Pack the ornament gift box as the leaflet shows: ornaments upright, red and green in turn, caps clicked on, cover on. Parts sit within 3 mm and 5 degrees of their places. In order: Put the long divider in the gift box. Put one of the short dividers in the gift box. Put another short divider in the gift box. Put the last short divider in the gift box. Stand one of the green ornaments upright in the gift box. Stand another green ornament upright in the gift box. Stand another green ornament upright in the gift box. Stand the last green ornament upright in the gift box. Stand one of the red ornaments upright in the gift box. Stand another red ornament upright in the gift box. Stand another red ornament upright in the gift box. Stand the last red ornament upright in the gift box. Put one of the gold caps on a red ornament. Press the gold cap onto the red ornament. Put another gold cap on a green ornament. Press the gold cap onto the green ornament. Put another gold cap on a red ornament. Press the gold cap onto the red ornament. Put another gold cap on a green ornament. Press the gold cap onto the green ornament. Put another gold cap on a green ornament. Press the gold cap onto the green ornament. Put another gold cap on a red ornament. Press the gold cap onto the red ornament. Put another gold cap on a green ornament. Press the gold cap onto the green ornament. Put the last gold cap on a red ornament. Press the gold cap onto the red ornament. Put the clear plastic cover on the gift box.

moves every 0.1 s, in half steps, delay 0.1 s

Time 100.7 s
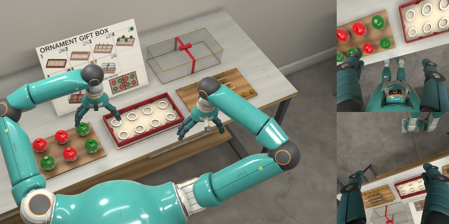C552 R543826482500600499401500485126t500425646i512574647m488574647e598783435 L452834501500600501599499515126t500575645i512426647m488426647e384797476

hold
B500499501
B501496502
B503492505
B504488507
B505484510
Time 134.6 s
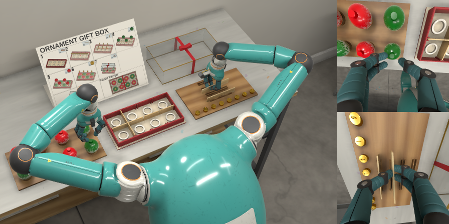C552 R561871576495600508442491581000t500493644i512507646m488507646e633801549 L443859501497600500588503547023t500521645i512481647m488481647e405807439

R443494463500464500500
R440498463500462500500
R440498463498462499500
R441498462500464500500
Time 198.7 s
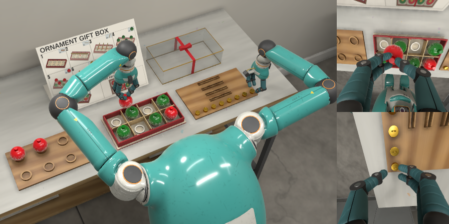C552 R612875581500600501453499588023t500479645i512520646m488519646e658810522 L479844543497600499588503547004t500512645i512489647m488492646e431801491

L586520544e569496553
L570540535e555516545
L552556526t500493497m500504498
L529556513
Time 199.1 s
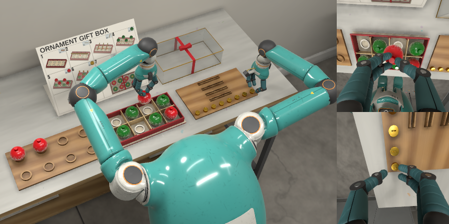C552 R612875582500600501453499588023t500479645i512520646m488519646e658811522 L495852551497600499588504547004t500512645i512489647m488492646e443804500

L512542507
L504524502
hold
hold
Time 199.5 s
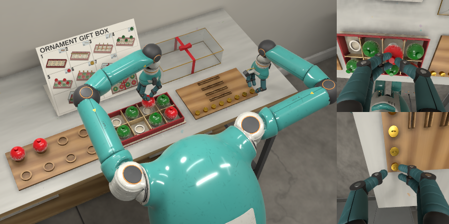C552 R612875582500600501453499588023t500479645i512520646m488519646e658811522 L496858552497600499588503547004t500512645i512489647m488492646e444807502

hold
L500506500500500504500
L500514500501500512500
L501524498
L503530499
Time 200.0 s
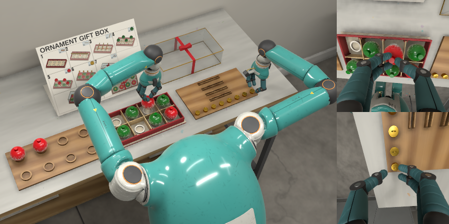C552 R612875582500600501453499588023t500479645i512520646m488519646e658811522 L496860552492600499588507547004t500512645i512489647m488492646e446807503

L500528500
L500520500
L500514500
L500510500t500495498i500505498m500503499
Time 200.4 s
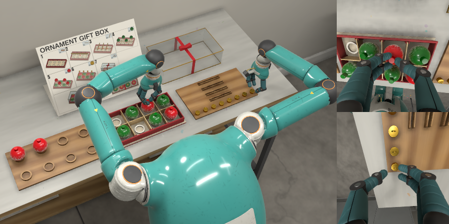C552 R612875582500600501453499588023t500479645i512520646m488519646e658811522 L496865552492600499588508547004t500512645i512489647m488492646e445809503

Lt500498499i500502499m500501499
Lt500501500i500499500m500499500
L500500500t500502500i500498500m500498500
Lt500503500i500497500m500497500
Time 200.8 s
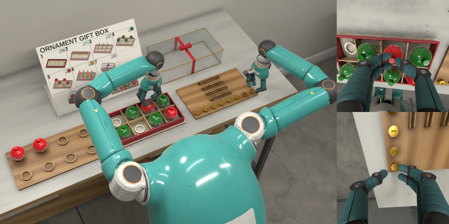C552 R612875582500600501453499588023t500479645i512520646m488519646e658811522 L496867552492600499588507547006t500513645i512488647m488491646e445810503

Lt500504500i500496500m500495500
Lt500507500i500491499m500490500
Lt500505500i500492499m500489501
Li500495499m500493501
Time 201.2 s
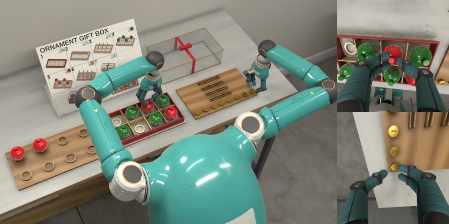C552 R612875582500600501453499588023t500479645i512520646m488519646e658811522 L496867552492600499588507547017t500518645i512483647m488485646e445810503

Li500499500m500497501
Li500501500
Lm500501500
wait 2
L500484500
L496468498
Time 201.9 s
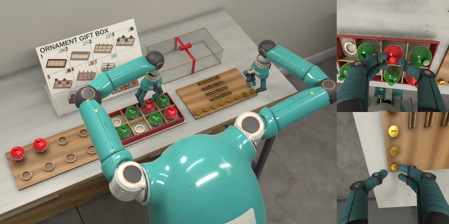C552 R612875582500600501453499588023t500479645i512520646m488519646e658811522 L496867552492600499588508547022t500520645i512480647m488481647e445809503

L480462491
L457468479
L432476466
L414486456499500497500
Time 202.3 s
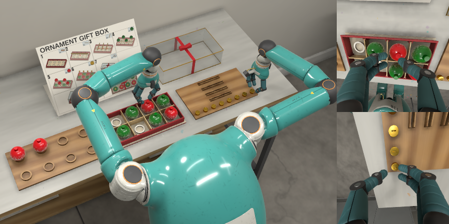C552 R612875582500600501453499588023t500479645i512520646m488519646e658811522 L490859549492600500588507547022t500520645i512480647m488481647e438806497

L406492452
L404496451
L406498452e435498427
L405502453498500499500e440500422
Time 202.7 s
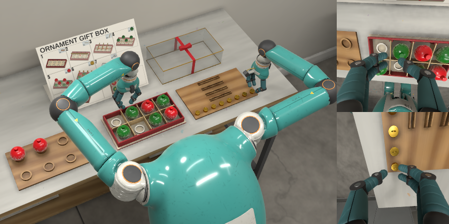C552 R612875581500600501453499588023t500479645i512520646m488519646e658811522 L469857538493600500588506547022t500520645i512480647m488481647e421806482

L405502453e446498419
L406502452
L406500452499500497500
L405500453
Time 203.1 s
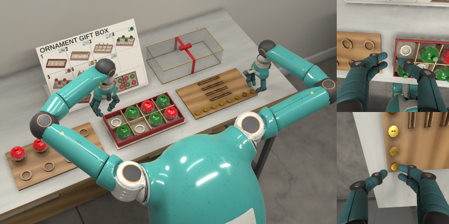C552 R612875582500600501453499588023t500479645i512520646m488519646e658810522 L451858529494600499588506547022t500520645i512480647m488481647e413806469

L405502453
L406502452
L406502452500500500500
L405502453
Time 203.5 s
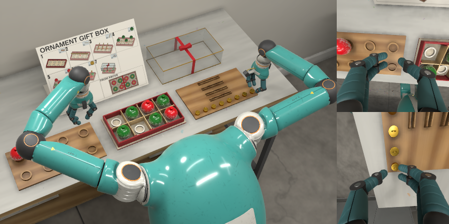C552 R612875582500600501453499588023t500479645i512520646m488519646e658810522 L428858517495600499588505547022t500520645i512480647m488481647e405808446

L405502453
L405500453499498497500e497494433
L407500453
L411502455500500500500
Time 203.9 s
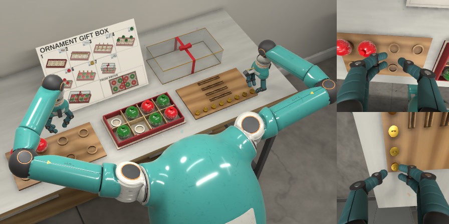C552 R612875581500600501453499588023t500479645i512520646m488519646e658810522 L410858508496600499588504547022t500520645i512480647m488481647e404808435

L430502465
L453500477500500500500
L478500490
hold
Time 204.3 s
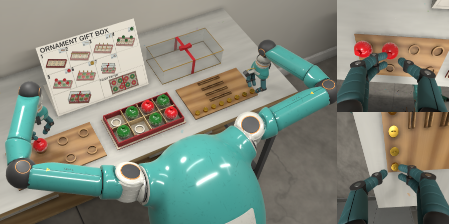C552 R612875581500600501453499588023t500479645i512520646m488519646e658810522 L394859500497600500588503547022t500520645i512480647m488481647e404808427

hold
L501514498
L502528496499500502500
L502532496
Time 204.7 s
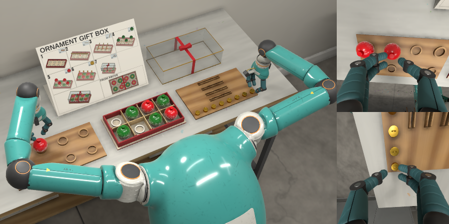C552 R612875582500600501453499588023t500479645i512520646m488519646e658810522 L394861500497600499588503547022t500520645i512480647m488481647e404808427

L501528498t500496500i500504500m500505500
L500522500t500495500i500505500
L500514500m500505500
L500508500t500495500i500505500m500506500
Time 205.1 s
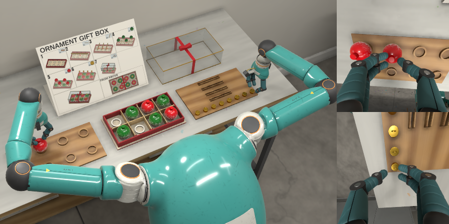C552 R612875582500600501453499588023t500479645i512520646m488519646e658810522 L394866500496600499588504547015t500516645i512484647m488484647e404809426

Lt500495500i500505500m500505500
Lt500495500i500505500m500505500
Lt500499500i500505500m500506500
Lt500501499i500506499m500507499
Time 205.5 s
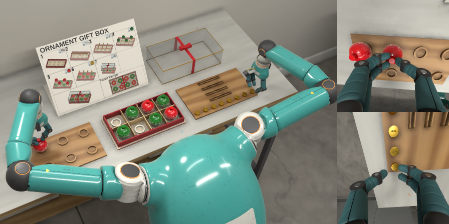C552 R612875581500600501453499588023t500479645i512520646m488519646e658810522 L394867500496600499588504547009t500513646i512487647m488487647e404809426

Lt500501499i500507499m500507499
Li500507499m500508498
Lm500506499
Li500502499m500503499
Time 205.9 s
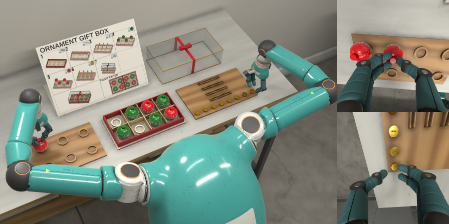C552 R612875581500600501453499588023t500479645i512520646m488519646e658810522 L394866499495600499588505548009t500516646i512490647m488491648e404809426

Lt500494498i500505498m500505498
L504502502t500491497i500507497m500507497
L504488502t500490496i500508496m500508496
L509468505i500509496
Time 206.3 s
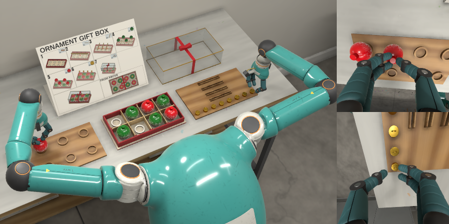C552 R612875581500600501453499588023t500479645i512520646m488519646e658810522 L394866499496600499588504547005t500514646i512490647m488494646e404809426

L531448510t500491497m500505498
L557442517i500508497
L581450523e502486530
L594464528e503484538
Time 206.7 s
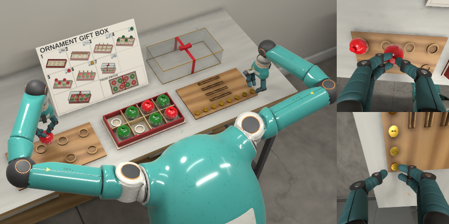C552 R612875581500600501453499588023t500479645i512520646m488519646e658810522 L405854503496600499588504547004t500513645i512491647m488494646e404807430

L599474528
L600480529
L602484530
L604486531
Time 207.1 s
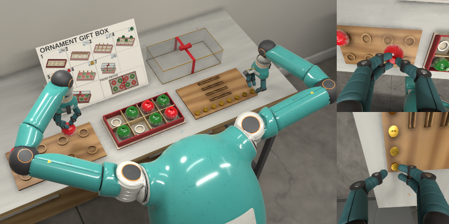C552 R612875581500600501453499588023t500479645i512520646m488519646e658810522 L427850509496600499588504547004t500513645i512491647m488494646e405805441

L602488530e515486569
L602488530e521484575
L602490530e525486577
L602492530e532486581
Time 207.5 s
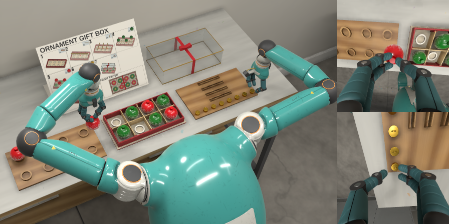C552 R612875581500600501453499588023t500479645i512520646m488519646e658810522 L450847516496600499588504547004t500513645i512491647m488494646e409802457

L602494530e538486582
L602498530e544488583
L602506530e550490581
L600516529
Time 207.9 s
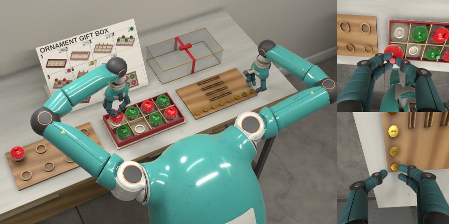C552 R612875582500600501453499588023t500479645i512520646m488519646e658810522 L469846522496600499588504547004t500513645i512491647m488494646e416800470

L589532525
L571546520
L542550511
L518542505
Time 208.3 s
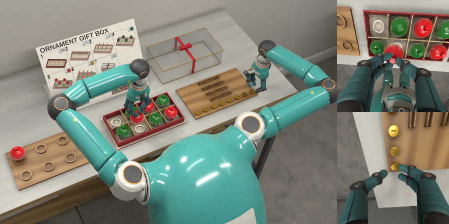C552 R612875582500600501453499588023t500479645i512520646m488519646e658810522 L487855527496600499588504547004t500513645i512491647m488494646e427802487

L506524501
hold
hold
hold
L501508503498500504500
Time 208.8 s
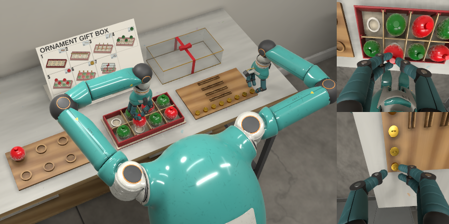C552 R612875582500600501453499588023t500479645i512520646m488519646e658810522 L488859527496600499588503547004t500513645i512491647m488494646e427804488

L504516505494500506500
L504524505
L502530501
L498528499
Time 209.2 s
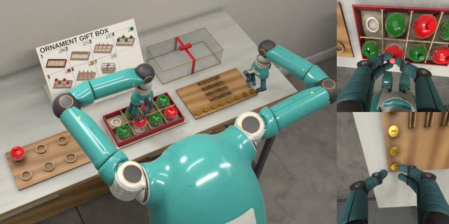C552 R612875582500600501453499588023t500479645i512520646m488519646e658810522 L489863528494600497588507547004t500513645i512491647m488494646e429806490

L498522499t500492496i500509496m500504499
L500514500
L502508501t500494497i500507497m500503499
L500504500t500498499i500502499m500501499
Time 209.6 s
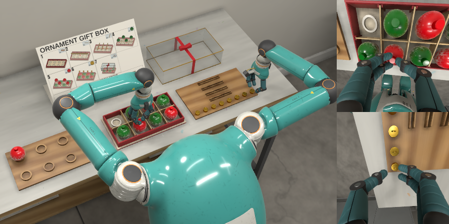C552 R612875582500600501453499588023t500479645i512520646m488519646e658810522 L489867528494600497588507547004t500513645i512491647m488494647e429808491

L500502500t500501500i500499500m500499499
Lt500502500i500498500m500498500
Lt500504500i500497500m500497500
Lt500505500i500496500m500496500
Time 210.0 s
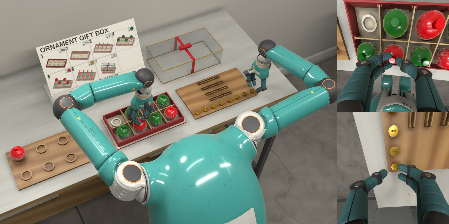C552 R612875581500600501453499588023t500479645i512520646m488519646e658810522 L489867528494600497588507547007t500514645i512489647m488492646e429808491

Lt500507500i500490500m500487500
Lt500503500i500490499m500486500
Li500493499m500490500
Li500498500m500497500
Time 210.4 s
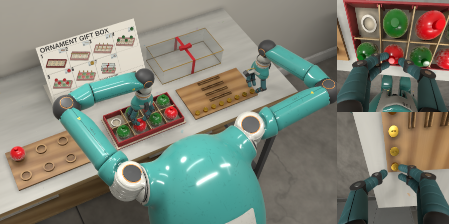C552 R612875581500600501453499588023t500479645i512520646m488519646e658810522 L489867528494600497588507547023t500521645i512480646m488481646e429808491

Li500501500
Lm500502500
hold
Li500501500
hold
L500498500
L500482500
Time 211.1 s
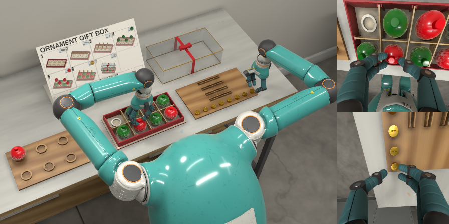C552 R612875581500600501453499588023t500479645i512520646m488519646e658810522 L489867528494600497588507547023t500520645i512481646m488481646e429808491

L496466498e500474491
L475464491
L449468484
L422476476
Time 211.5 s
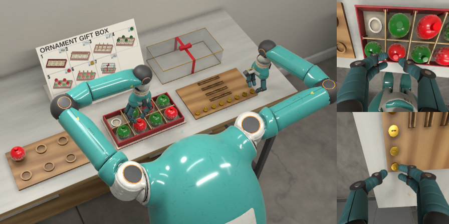C552 R612875582500600501453499588023t500479645i512520646m488519646e658810522 L485861526494600497588507547022t500520645i512481646m488481646e428804488

L403488469
L395494467
L394496466500500500500
L394500466501500498500e454500403
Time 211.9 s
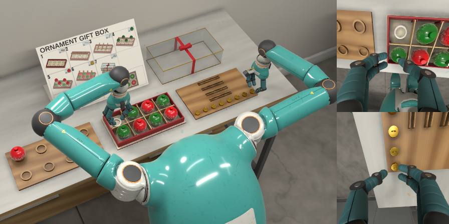C552 R612875581500600501453499588023t500479645i512520646m488519646e658810522 L464858520494600497588506547022t500520645i512481646m488481646e416805473

L396502465
L396500465
L395502467
L393502467500500500500
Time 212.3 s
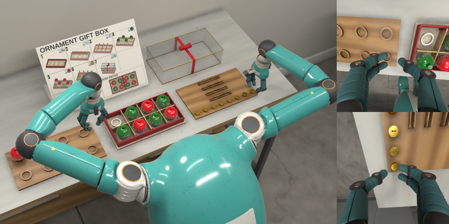C552 R612875581500600501453499588023t500479645i512520646m488519646e658810522 L441858512495600498588505547022t500520645i512481646m488481646e407806452

L394502466
L395500467
L395500467502502501500
L395502467
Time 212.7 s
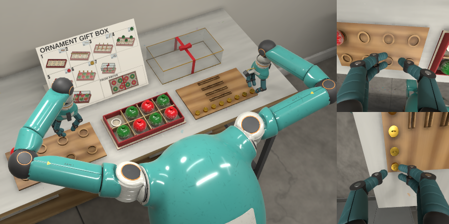C552 R612875581500600501453499588023t500479645i512520646m488519646e658810522 L415858504496600498588505547022t500520645i512481646m488481646e404807432

L395502467501500498500
L395502467
L395502467
L395502467
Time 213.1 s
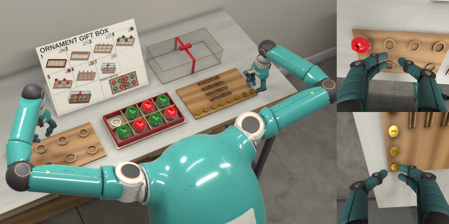C552 R612875581500600501453499588023t500479645i512520646m488519646e658810522 L395859497497600499588503547022t500520645i512481646m488481646e405808425

L402502468502500501500e502498488
L423500475e501498494
L448500483e500498500
L474502493
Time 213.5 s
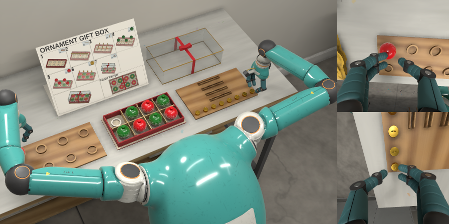C552 R612875581500600501453499588023t500479645i512520646m488519646e658810522 L375859490497600499588503547022t500520645i512481646m488481646e405808422

hold
hold
hold
L500502496
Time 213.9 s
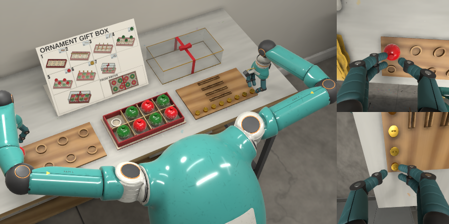C552 R612875581500600501453499588023t500479645i512520646m488519646e658810522 L374859490497600499588503547022t500520645i512481646m488481646e405808422

L499506493
L501512494
L501518498
L500524500
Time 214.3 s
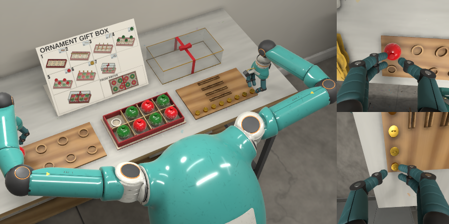C552 R612875581500600501453499588023t500479645i512520646m488519646e658810522 L375861489496600499588503547022t500520645i512481646m488481646e405808421

L500528500t500496500i500503500m500503500
L500522500i500504500m500504500
L500514500t500496500
L500508500t500496500i500504500m500504500
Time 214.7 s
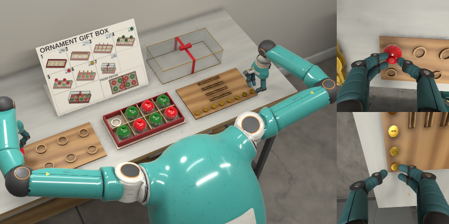C552 R612875581500600501453499588023t500479645i512520646m488519646e658810522 L374866489496600499588503547016t500517645i512484646m488484646e405809421

Lt500496500i500504500m500504500
Lt500496500i500504500m500504500
Lt500496500i500504500m500504500
Lt500496500i500504500m500504500
